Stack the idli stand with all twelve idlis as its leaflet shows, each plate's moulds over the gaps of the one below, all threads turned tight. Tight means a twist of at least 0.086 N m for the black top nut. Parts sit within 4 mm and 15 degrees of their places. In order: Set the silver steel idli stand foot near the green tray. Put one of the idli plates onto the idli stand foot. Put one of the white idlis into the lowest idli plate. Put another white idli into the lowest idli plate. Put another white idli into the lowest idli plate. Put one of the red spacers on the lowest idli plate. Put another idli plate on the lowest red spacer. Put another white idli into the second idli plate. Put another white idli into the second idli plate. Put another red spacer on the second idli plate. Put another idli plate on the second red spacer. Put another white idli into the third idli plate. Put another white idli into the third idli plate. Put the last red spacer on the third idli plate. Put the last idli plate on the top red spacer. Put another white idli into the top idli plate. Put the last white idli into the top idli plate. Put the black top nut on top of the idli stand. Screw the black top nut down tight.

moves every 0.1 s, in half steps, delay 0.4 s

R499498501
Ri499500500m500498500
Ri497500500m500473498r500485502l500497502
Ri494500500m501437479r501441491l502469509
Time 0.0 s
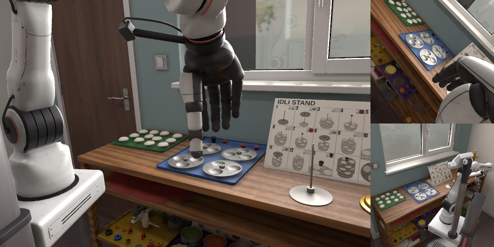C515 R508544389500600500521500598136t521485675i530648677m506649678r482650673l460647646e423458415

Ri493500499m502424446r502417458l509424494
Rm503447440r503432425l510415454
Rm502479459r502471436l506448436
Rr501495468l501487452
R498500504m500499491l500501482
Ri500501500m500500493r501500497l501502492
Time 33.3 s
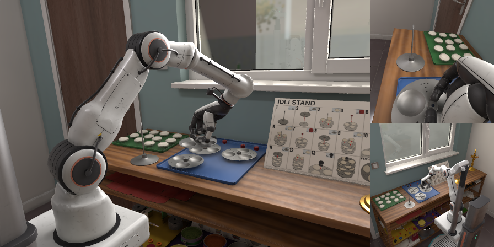C515 R507593530467592481453501588006t524546654i526583656m509564589r486561579l469560572e475500454

R417450538501526502500
R414456540503526501500
R412462541502526499500
R411468542502526499500
R409480543503526501500
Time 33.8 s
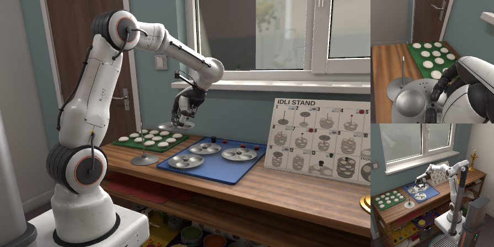C515 R485578541463592490476501597006t524546654i527583657m509564589r486561579l469560572e456487445

R408492541503526501500
R417504538502524499500
R430512532502520499500
R453512523503514501500
R472510513503510501500
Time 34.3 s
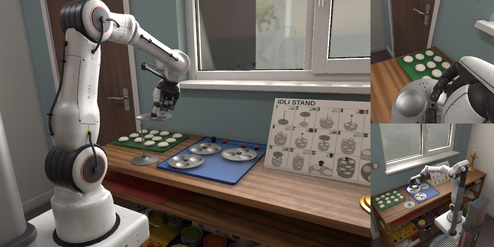C515 R463571552462593498498501600006t524546654i527583657m509564589r486561579l469560572e441480436

R489504505
hold
R501498497502500499500
hold
hold
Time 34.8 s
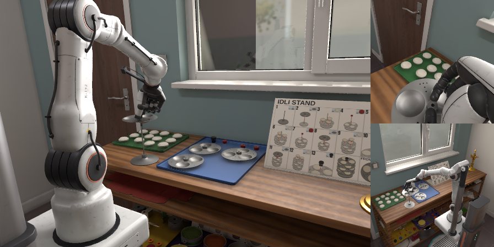C515 R447574561462593505515501599006t524546654i527583657m509564589r486561579l469560572e436479433

Rt503514495
hold
R502498499
R503498498
hold
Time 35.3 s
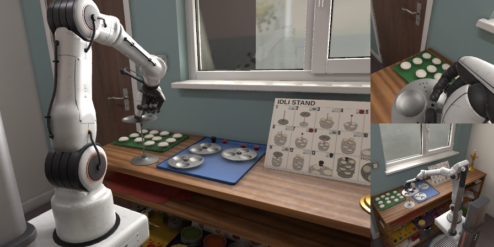C515 R446574561463593505515500599006t524546654i527583657m509564589r486561579l469560572e435479433

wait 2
R502500499
R503504498
R503506498
R503504498
hold
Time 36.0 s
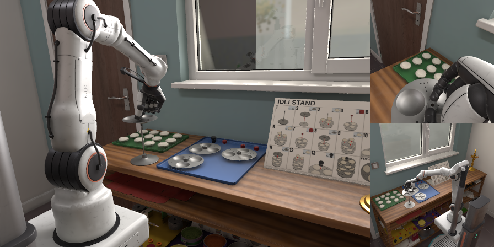C515 R447574561463593505515500599006t525547654i527583657m509564589r486561579l469560572e436479433

hold
hold
R501504497
R501508497
R501510497
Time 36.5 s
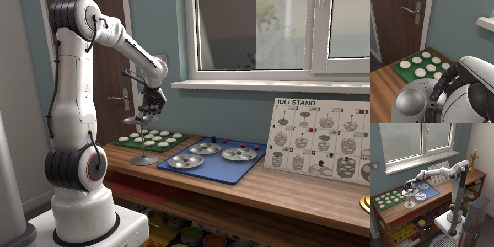C515 R447575561463593505515500599006t525547654i527583657m509564589r486561579l469560572e436479434

R501508497
R501506497
hold
hold
hold
R501508497
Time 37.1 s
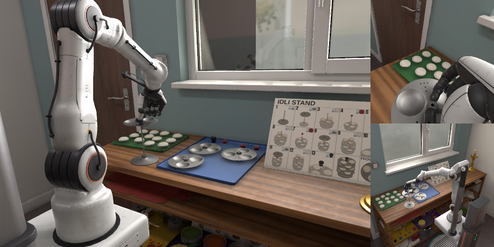C515 R447578561463593505515500599006t525547654i527583657m509564589r486561579l469560572e436480435

R501522497
R499540498
R499550498
R501554497
R501556497
R502556499
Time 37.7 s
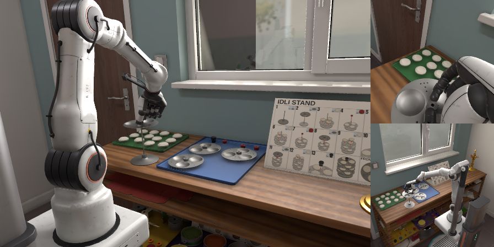C515 R447581561463593505515500599006t525547654i527583657m509564589r486561579l469560572e437480436

R502556499
R501556497
R501554497
R501550497
R501542497
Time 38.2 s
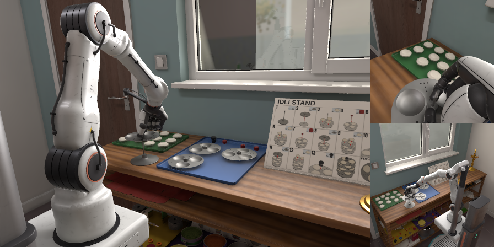C515 R447596561463593505515501599006t525546654i527583657m509564589r486561579l469560572e440482443

R501530497
R502518499
R502508499
hold
hold
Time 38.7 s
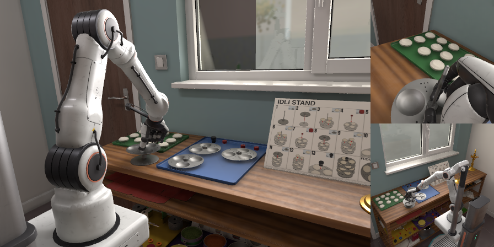C515 R447611561463593505515501599006t525546654i527583657m509564589r486561579l469560572e443485451

hold
Rt501507497i500493496
Rt500500499i500499500
Rt500499500i500501500
Rt500499500i501502500
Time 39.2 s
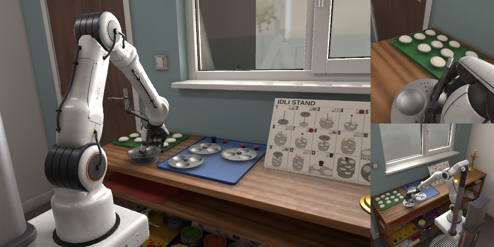C515 R447614561463593505515501599006t526546654i527583657m509564589r486561579l469560572e443486452

Rt500499500i500502500
Rt500498500i500503500
Rt499491502i499510500m500498506r500498505l501498504
Rt498490500i498510499m500497510l500499505
Rt498495499m500497511r500497509l502496506
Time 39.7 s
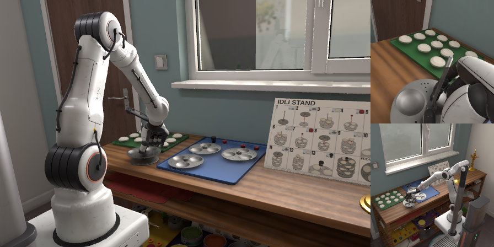C515 R448614561463593505515501599009t526544655i526585657m509564589r486561579l469560572e443486452

Rt499500499m500500509r500499506l501498506
Rt500503500m500501506r500500505l500500504
Rm499501504r500500503l500501504
R499490498r500500503l501499504
R501474497m500500501r500500503
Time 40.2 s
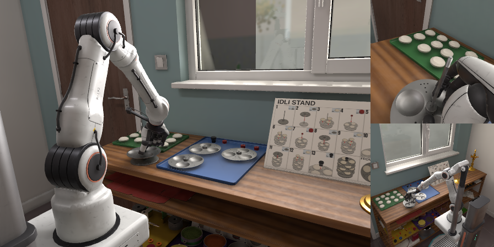C515 R448614561463593505515501599022t524535655i525595656m509561598r486559585l469558577e443486452

R510452496r500499502
R528432492
R537432491
R532448491
R520472494
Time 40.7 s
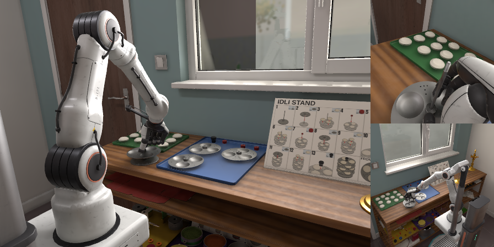C515 R447612561463593505515501599020t524537655i524596656m509562605r486558592l470556584e443485451

R510488496
hold
hold
Ri500500501
Rt500496505i498506508
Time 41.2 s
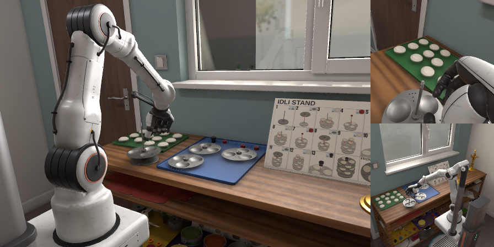C515 R455597560463593506515500599020t524538655i524596656m509562605r486557593l470555585e442483444

Rt500483517i496522519
Rt501466521i497540519
Rt501457514i500538510
Rt498465503i501527500
Rt497482498i501511498
Rt497494498
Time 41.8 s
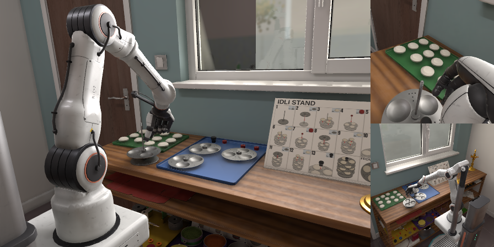C515 R455597560463593505515500599040t524526668i521613673m509562605r486557593l470555585e442483444

hold
Ri500501500
hold
hold
hold
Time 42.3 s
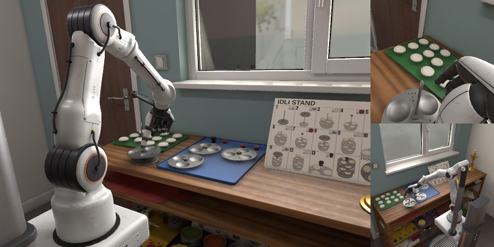C515 R455597560463593505515500599099t522485675i521648676m509562605r486557593l470555585e442483444

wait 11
R499484498t500510502i500495502
R499466498t500516502i500490502
R498440501502504499500t500516501i500488501
R498422504501510497500t500511500i500491500
R497418507498520497500t500510499i500494498
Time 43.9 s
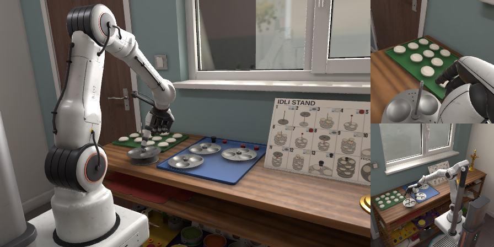C515 R455597560463593505515501599099t521485675i521648676m509562605r486557593l470555585e442483444

R496426512498528497500t500512500i500492499
R494434520498532497500t500512500i500489500
R493440526497532495500t500512500i500487500
R489460535497528495500i500488500
R488482548499528494500t500502500i500490500
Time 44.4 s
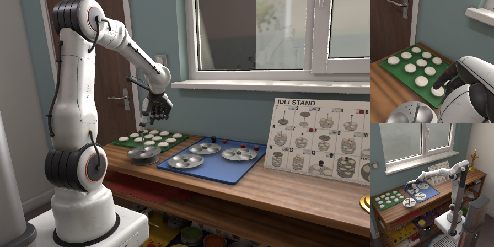C515 R454580562465593509526500596068t521507676i522631678m509562605r486557593l470555585e437480436

R488502552499528494500t500502500i500495500
R487518551498528497500t500503500i500496500
R489530550498530497500t500499500i500499500
R489542550500532496500t500502500i500496500
R487548551499534494500t500499500i500501500
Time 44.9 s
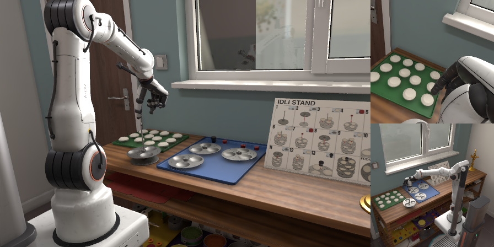C515 R452569572472595516552501585046t521520677i522612678m509562605r486557593l470555585e434479433

R487550551499534494500t500501500i500501500
R488552548497534495500
R486556546498536497500
R486556546498534497500
R487558543495534496500
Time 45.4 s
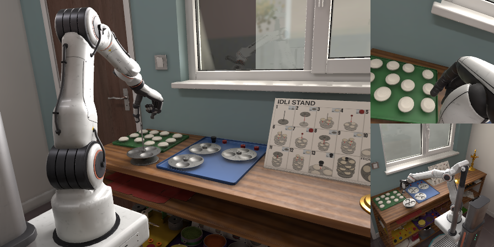C515 R449578585479596520573501569042t521522677i522609678m509562605r486557593l470555585e432483448

R489560540495534496500
R490562537496534498500
R490560530496532498500
R495548518499524498500
R496532505499516498500
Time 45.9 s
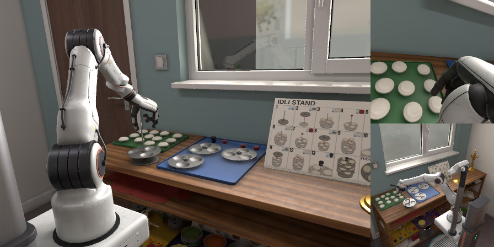C515 R446594600490597521592501539043t521522677i522611678m509562605r486557593l470555585e428494469

R499512498
R501502497
hold
hold
R511508503
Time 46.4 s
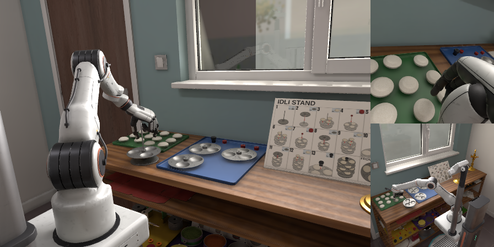C515 R444607606497598520599500517043t521522677i522611678m509562605r486557593l470555585e423509484

R520518506
R517530504
R506532501
R501532497
R501526497
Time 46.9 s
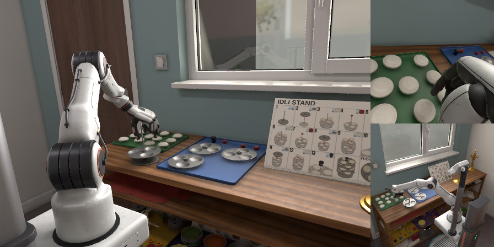C515 R446609606497598520599500517043t521522677i522611678m509562605r486557593l470555585e424510485

R501512497
R501502497
hold
hold
Rt500506500i500495500
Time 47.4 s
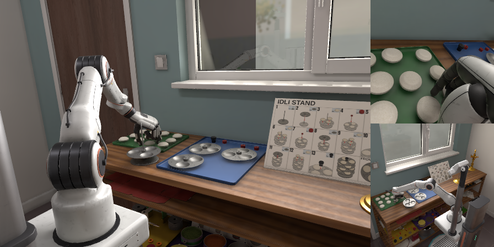C515 R447617607497598520599500517043t521522677i522611678m509562605r486557593l470555585e424514488

hold
Rt500505500i500495500
Rt500504500i500495500
Rt500504500i500495500
Rt500504500i500495500
Rt500502499i500497499l500500499
Rt500504499i500495499m500500496r500501496l500501497
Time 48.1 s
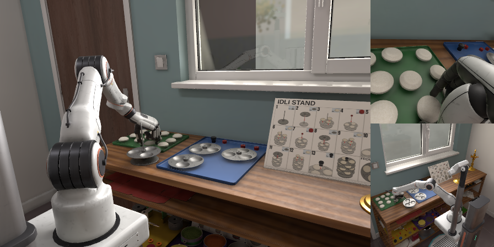C515 R448618607497598520599500517034t522528677i522605678m509562605r486557593l470555585e424514488

Rr500500496l501500496
Rt500506500m500500495r500500496l501501496
Rm500500495r500500496l501501496
Ri501496499r500501496
Ri501495499m500500496r500501497l500501497
R501488497m500501497r499501497
R501472497
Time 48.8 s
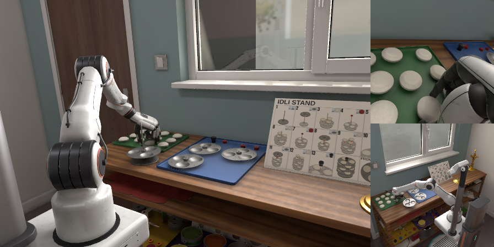C515 R447618607497598520599500517031t521530677i521602678m509562600r486557589l470556580e424514488

R486460485500506500500
R463458467500518500500
R444464452500526500500
R438472447500532500500
R436478443498536501500
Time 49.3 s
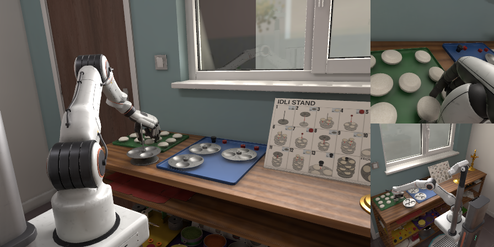C515 R448615607497598520599500517030t521531677i522602678m509563595r486558584l470558577e424513487

R434482444498538501500t501505499r500501499
R439484444497538499500
R444484436497538499500
R456484431498538501500
R471482424497538502500
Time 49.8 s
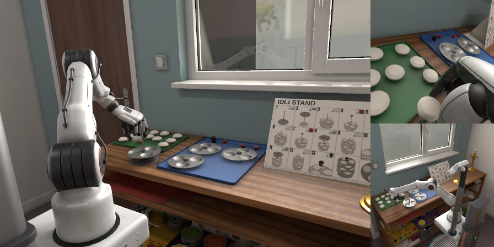C515 R432606594502598522599500489029t521532677i522601677m509563595r486558584l469558576e417508483

R497482424497538502500
R523484427497538502500
R544488435497538502500
R559492447497536499500
R557496459497532499500
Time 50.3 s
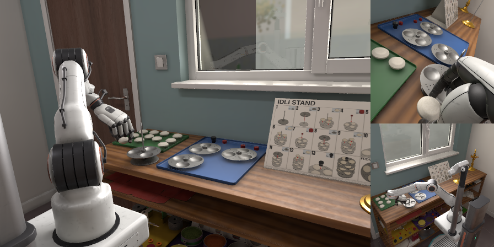C515 R421601576509598520589501455028t522533676i522601677m509563594r486559584l469558576e411507480

R542496473497522499500
R527498483497514499500
hold
hold
hold
